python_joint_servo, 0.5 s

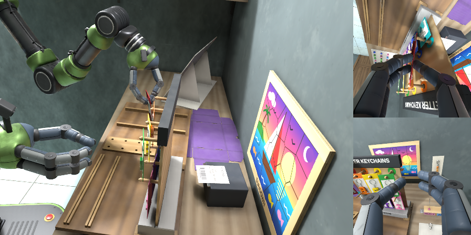R joints 60 5 127 93 -99 45, 482 -460 320, 100 -3 -8, -3 -100 0, 22, tips 0 -20 145, 12 19 147, -12 19 146. L joints -33 35 103 -8 -86 -134, 605 -155 266, 13 -49 -86, 99 11 8, 0, tips 0 9 145, 12 -6 147, -12 -6 147. Torso joints 585. Base. Camera 565 -845 614, 16 85 -50, 99 -13 9
right.servo_j([1.046, 0.087, 2.223, 1.625, -1.720, 0.790])
right.gripper.move(0.022)
right.move_thumb(0.000, -0.020, 0.145)
right.move_index(0.012, 0.019, 0.147)
right.move_middle(-0.012, 0.019, 0.146)
left.servo_j([-0.569, 0.616, 1.798, -0.140, -1.500, -2.342])
left.gripper.move(0.000)
left.move_thumb(0.000, 0.009, 0.145)
left.move_index(0.012, -0.006, 0.147)
left.move_middle(-0.012, -0.006, 0.147)
torso.move(0.585)
base.move(0.000, 0.000, 0.000)

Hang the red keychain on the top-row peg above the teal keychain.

right.move_thumb(0.000, -0.020, 0.146)
left.servo_j([-0.562, 0.639, 1.756, -0.140, -1.475, -2.342])
left.move_thumb(0.000, 0.005, 0.143)
left.move_index(0.012, -0.003, 0.145)
left.move_middle(-0.012, -0.002, 0.144)
